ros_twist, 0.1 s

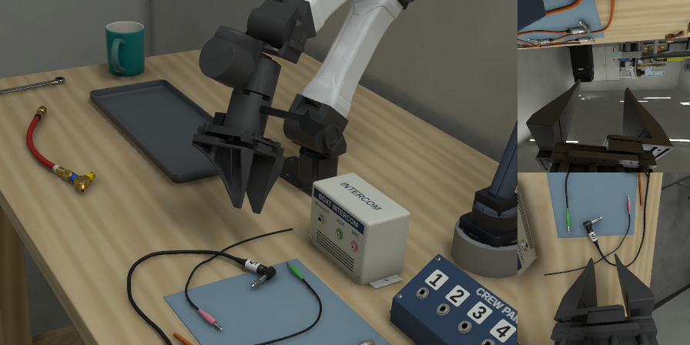R 277 -188 84, 47 27 -84, 86 6 50, 36. L 271 318 126, 93 -17 -32, 26 94 24, 75. Camera 877 617 639, -54 -71 -45, -81 59 4

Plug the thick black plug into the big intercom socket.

right_twist: {linear: {x: -0.002, y: 0.095, z: -0.081}, angular: {x: -0.62, y: 0.32, z: 0.34}}
right_gripper: {position: 0.036}
left_twist: {linear: {x: 0.000, y: 0.000, z: 0.000}, angular: {x: 0.00, y: 0.00, z: 0.00}}
left_gripper: {position: 0.075}
